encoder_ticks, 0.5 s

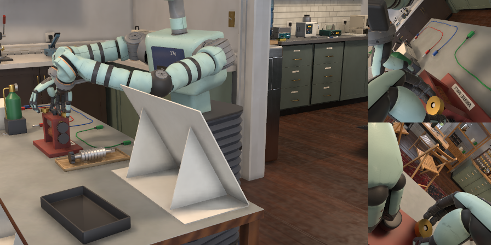R joints 78 47 -57 100 83 -115 120, 577 -134 137, 0 1 -100, 94 -33 0, 31, tips 13 17 104, 18 62 106, 4 61 105. L joints 81 19 -39 58 119 -102 -21, 559 -27 137, 0 0 -100, 17 99 0, 31, tips 13 -17 104, 18 -61 105, 3 -61 105. Torso joints 213. Base. Camera 1356 1342 496, -68 -68 -25, -71 71 0
2930,2583,1403,3190,2997,738,3412,31,13,17,104,18,62,106,4,61,105,2974,2262,1606,2704,3400,882,1809,31,13,-17,104,18,-61,105,3,-61,105,213,0,0,2048

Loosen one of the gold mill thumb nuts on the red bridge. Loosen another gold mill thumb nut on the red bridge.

2945,2573,1390,3179,3018,700,3471,31,13,17,104,18,62,106,4,61,105,2987,2249,1609,2669,3425,853,1768,31,13,-17,104,18,-61,105,3,-61,105,213,0,0,2048
